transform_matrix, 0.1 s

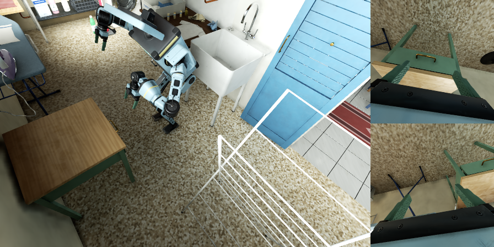R 406 -316 962, 41 0 -91, 0 100 0, 110. L 454 186 807, 43 0 -90, 0 100 0, 108. Base. Camera 779 1061 1806, -43 -40 -81, -77 63 10
right matrix: -0.910 -0.001 0.414 0.406 0.001 1.000 0.003 -0.316 -0.414 0.003 -0.910 0.962; gripper: 0.110
left matrix: -0.904 -0.003 0.427 0.454 -0.002 1.000 0.002 0.186 -0.427 0.001 -0.904 0.807; gripper: 0.108
base: 0.000 0.000 0.000

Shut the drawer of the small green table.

done
